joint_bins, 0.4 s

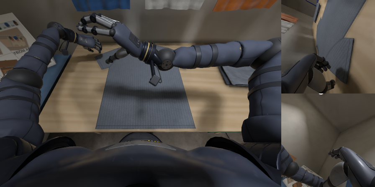R joints 92 34 -98 124 103 27 -17, 389 134 1111, 13 94 -30, 2 30 95, 96, tips 15 -12 123, 21 106 124, 4 106 125, -13 107 122, -28 104 102. L joints 70 40 -55 48 103 -69 -103, 717 322 861, 50 0 -87, 0 100 0, 36, tips 15 -22 124, 21 -72 125, 4 -72 125, -12 -73 122, -28 -75 109. Torso joints 597. Base. Head 0 60. Camera 117 0 1291, 50 0 -87, 0 -100 0

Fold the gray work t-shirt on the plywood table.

133 126 117 132 173 115 152 255 128 128 128 128 128 128 128 128 128 128 128 128 128 128 128 130 129 124 129 131 129 128 95 128 128 128 128 128 128 128 128 128 128 128 128 128 128 128 127 128 128 128 128 128
